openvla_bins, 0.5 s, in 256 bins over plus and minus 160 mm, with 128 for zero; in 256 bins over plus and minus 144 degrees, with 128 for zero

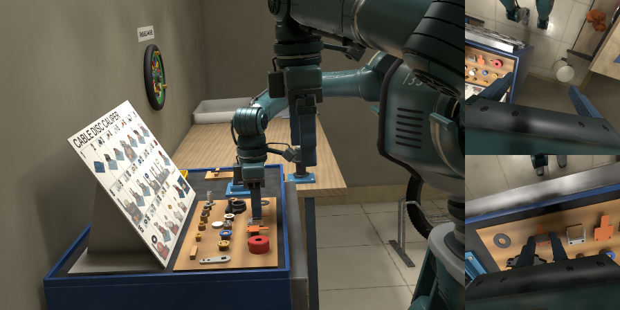R 55 127 1228, 8 96 26, -5 26 -96, 30. L 103 -12 795, 8 96 26, 1 26 -97, 110. Base. Camera 466, -8 -96 -26

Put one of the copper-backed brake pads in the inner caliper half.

124 96 124 128 128 128 0 128 128 128 128 128 128 255 128 128 128
